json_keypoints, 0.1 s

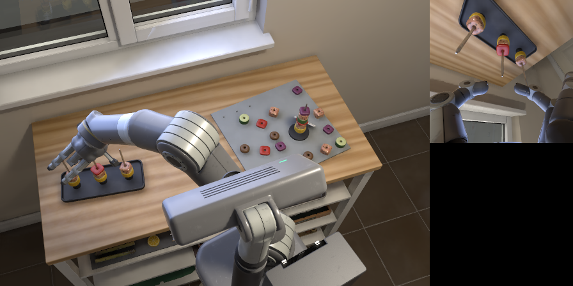R 630 310 1059, 45 15 -88, -32 95 0, 49, tips 0 -37 158, 30 124 157, 0 35 160, -30 125 157. Base. Camera -228 314 2266, 48 -26 -84, -48 -88 0
{"arm": {"points": [576.3, 291.9, 1164.8, 640.8, 277.7, 1059.0, 618.8, 342.7, 1059.0], "thumb": [0.0, -37.1, 157.8], "index": [30.3, 124.4, 157.2], "middle": [0.0, 34.8, 159.8], "ring": [-30.3, 124.6, 157.1]}, "base": [0.0, 0.0, 0.000]}

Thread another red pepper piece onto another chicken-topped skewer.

{"arm": {"points": [583.3, 279.1, 1167.1, 645.0, 258.0, 1060.6, 628.9, 325.3, 1060.4], "thumb": [0.0, -37.3, 157.6], "index": [30.3, 124.1, 157.6], "middle": [0.0, 34.9, 159.7], "ring": [-30.3, 124.4, 157.4]}, "base": [0.0, 0.1, 0.000]}
